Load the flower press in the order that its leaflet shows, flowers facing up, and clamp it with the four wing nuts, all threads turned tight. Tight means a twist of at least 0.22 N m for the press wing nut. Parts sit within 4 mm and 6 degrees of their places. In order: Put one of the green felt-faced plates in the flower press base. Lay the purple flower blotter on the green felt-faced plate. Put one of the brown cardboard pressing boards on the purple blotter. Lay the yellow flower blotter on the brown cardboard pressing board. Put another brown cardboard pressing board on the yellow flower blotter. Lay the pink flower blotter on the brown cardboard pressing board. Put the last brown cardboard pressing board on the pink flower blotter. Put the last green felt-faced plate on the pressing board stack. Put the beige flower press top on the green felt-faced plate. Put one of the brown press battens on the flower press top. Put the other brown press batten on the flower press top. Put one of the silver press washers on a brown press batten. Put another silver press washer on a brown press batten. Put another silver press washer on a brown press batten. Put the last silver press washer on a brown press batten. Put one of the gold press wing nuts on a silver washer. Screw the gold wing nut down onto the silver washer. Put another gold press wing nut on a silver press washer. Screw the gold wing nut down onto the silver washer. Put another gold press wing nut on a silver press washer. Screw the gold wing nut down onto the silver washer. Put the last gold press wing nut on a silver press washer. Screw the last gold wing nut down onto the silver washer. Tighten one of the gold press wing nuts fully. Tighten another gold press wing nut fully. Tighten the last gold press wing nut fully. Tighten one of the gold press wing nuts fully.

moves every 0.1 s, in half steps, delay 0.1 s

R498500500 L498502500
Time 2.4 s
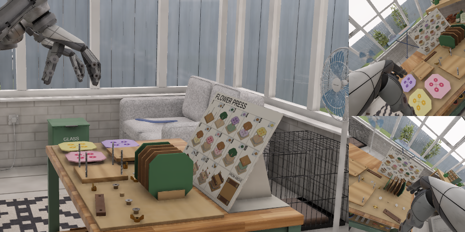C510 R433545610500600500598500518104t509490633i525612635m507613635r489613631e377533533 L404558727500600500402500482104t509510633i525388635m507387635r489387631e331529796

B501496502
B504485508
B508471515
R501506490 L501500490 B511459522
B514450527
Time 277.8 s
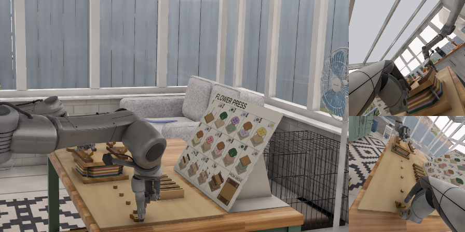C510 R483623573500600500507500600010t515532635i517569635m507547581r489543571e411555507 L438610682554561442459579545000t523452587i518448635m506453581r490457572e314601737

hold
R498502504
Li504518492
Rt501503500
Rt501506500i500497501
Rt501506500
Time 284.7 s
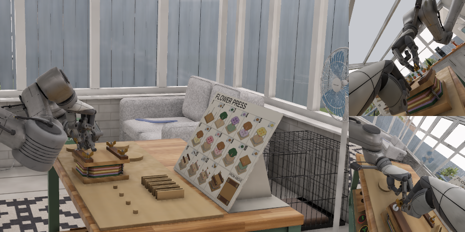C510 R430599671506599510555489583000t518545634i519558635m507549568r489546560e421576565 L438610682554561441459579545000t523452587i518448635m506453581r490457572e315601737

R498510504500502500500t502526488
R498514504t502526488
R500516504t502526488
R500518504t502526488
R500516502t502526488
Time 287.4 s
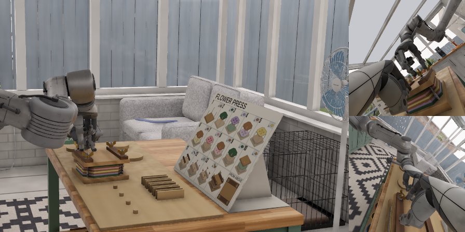C510 R431602665500600500500500600026t514522634i516581635m507547580r489544571e427560557 L438610682554561441459580545000t523452587i519448634m506453581r490457572e315601737

R477504489
R470504500i501497500e498496460
R466504510i501496500e498498470 Li504520490
R467504520
R471504527i502499501
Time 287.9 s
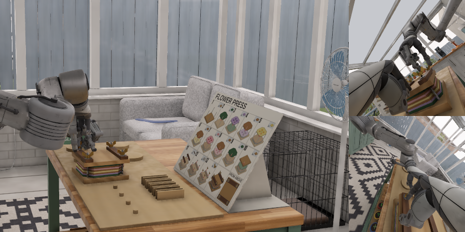C510 R425602664501600500500500600025t514521634i515579635m507547580r489544571e427561557 L438610682554561442459579545000t523452587i519449634m506453581r490457572e315601737

R480506531
R496506532
R511506527i500505501
R523504519i500506500
R528502507
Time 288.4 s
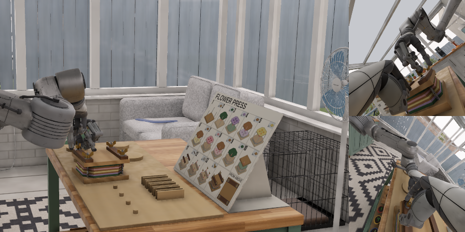C510 R424603670500600500499500600024t514521634i517577636m507547580r489544571e427561563 L438610682554561441459580545000t523452587i519448635m506453581r490457572e315601737

R532502496i499505500
R529502489 Li505521490
R523504481i498502500
R513504475i498499500
R503504474i499497499
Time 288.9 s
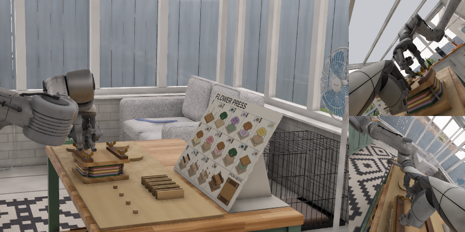C510 R431602667500600500499500600028t514522634i516586636m507547580r489544571e428559559 L438610682554561441459580545000t523452587i518448635m506453581r490457572e314601737

R489504481i499494499
R479504487i500493499
R472504497i501492500
R466504508i502492500
R463504518i502493500
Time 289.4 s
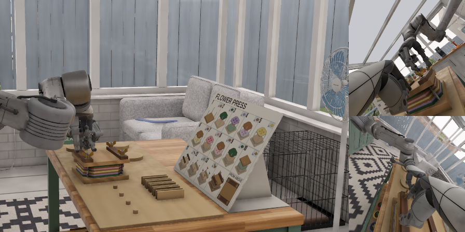C510 R427602663501600500500500600026t514521634i515581635m507547580r489544571e427561556 L438610682554561441459579545000t523452587i519449634m506453581r490457572e315601737

R469504526 Li504520491
R482504531
R494506532i501503500
R509506528i500506501
R521504519i500508501
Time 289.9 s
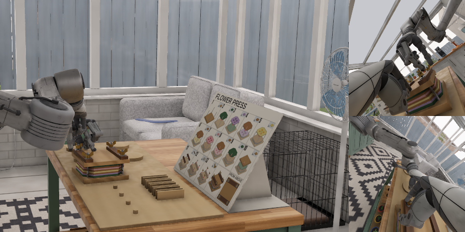C510 R422603669500600500500500600022t514521634i517573634m507547580r489544571e427562562 L438610682554561442459579545000t522452587i519449634m506453581r490457572e315601737

R528502509i499509501
R530502500
R530502491i498506500
R525504481
R515504475 Li504519491
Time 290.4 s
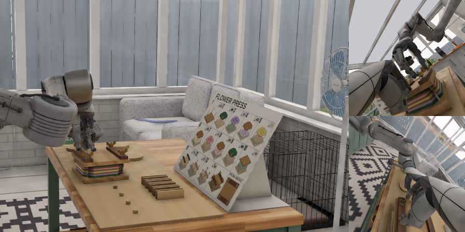C510 R429603669500600500499500600028t514522634i517585636m507547580r489544571e428560561 L438610682554561441459579545000t522452587i519449634m506453581r490457572e315601737

R507504476i499497500
R501504486i500495500 Li504518491
Ri500493500 Li504518491
Ri501492500 Li504518491
Ri501492500
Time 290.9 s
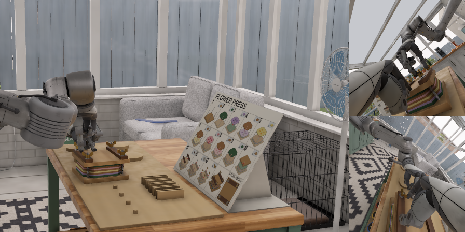C510 R431603664500600500499500600028t514521634i515584636m507547580r489544571e428560557 L438610682554561441459579545000t523452587i519448634m506453581r490457572e314601737

R496502500 Li504520490
R490502497i501494499
R480504493
R472504495i501495499 Li504520490
R468502506
